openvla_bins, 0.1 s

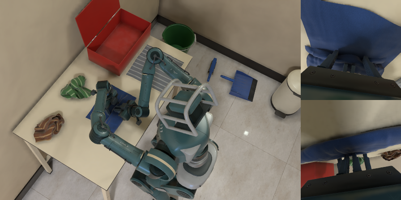R -191 52 1913, -71 -5 70, -48 76 -43, 10. L -216 46 1930, 15 56 81, 50 -75 43, 76. Base. Camera 1758, 7 -47 -88

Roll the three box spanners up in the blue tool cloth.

128 128 128 128 128 128 24 128 128 128 128 128 128 175 128 128 128
